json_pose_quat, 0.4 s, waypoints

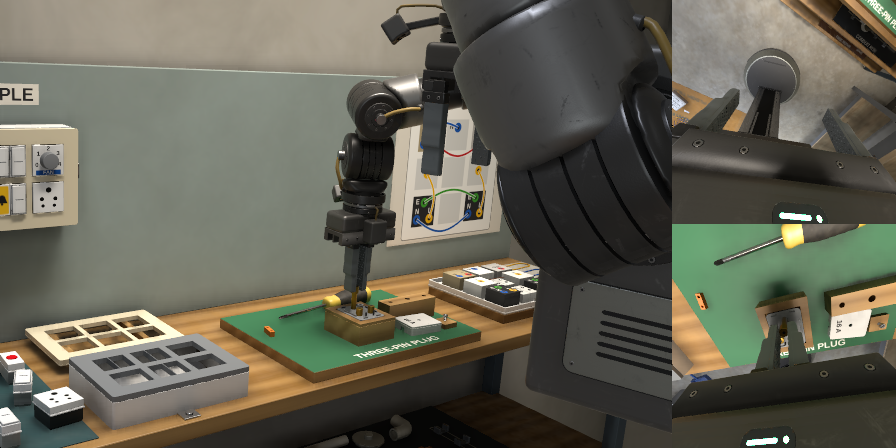R 606 -331 960, 2 0 -100, -29 -96 -1, 11. L 313 -48 1228, 0 0 -100, 0 -100 0, 110. Camera -69 762 1344, 54 -81 -22, -82 -56 7
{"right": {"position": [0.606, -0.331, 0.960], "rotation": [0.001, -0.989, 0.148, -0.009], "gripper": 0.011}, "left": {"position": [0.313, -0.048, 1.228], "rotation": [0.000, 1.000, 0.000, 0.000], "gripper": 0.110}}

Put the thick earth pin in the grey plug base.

{"right": {"position": [0.606, -0.332, 0.949], "rotation": [0.001, -0.989, 0.148, -0.008], "gripper": 0.000}, "left": {"rotation": [0.000, 1.000, 0.001, 0.000]}}
